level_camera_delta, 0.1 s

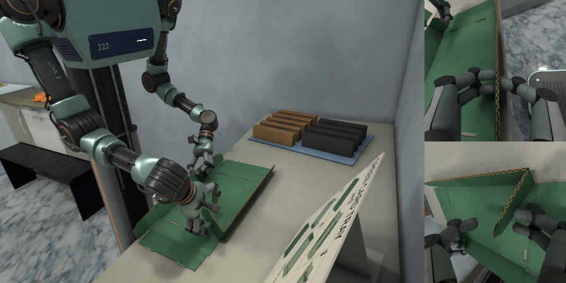R -50 495 584, 32 82 47, -46 57 -68, 50, tips 0 -34 131, 12 33 132, -12 33 132. L -102 521 814, -23 60 -77, -77 37 52, 0, tips 0 9 129, 12 -6 130, -12 -6 130. Base. Camera 547, -4 43 90, 100 9 0

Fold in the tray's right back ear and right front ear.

R475494487497500503499t500500500i500499500m500500500 L499500500500500500501t500489493i500509495m500509495 B500500500
